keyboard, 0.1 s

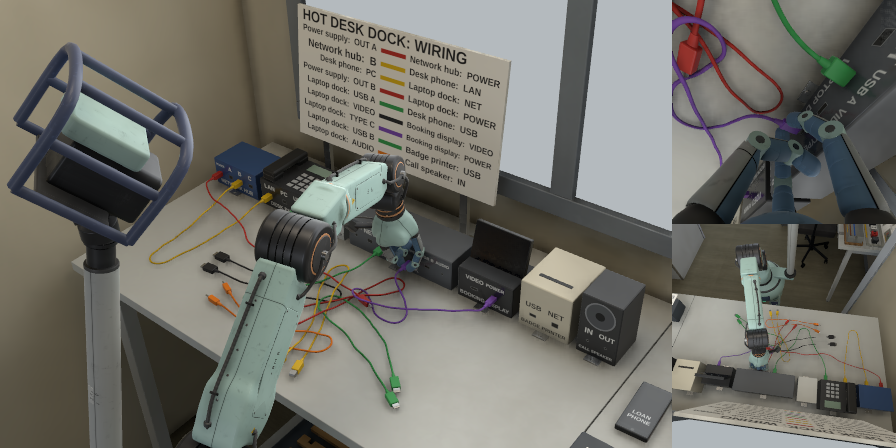R 65 1136 1434, 15 98 10, 66 -17 73, 20, tips 0 28 102, 10 6 147, -13 5 148. Base. Camera 1179, -4 58 81, 100 7 0

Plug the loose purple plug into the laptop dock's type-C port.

> x15
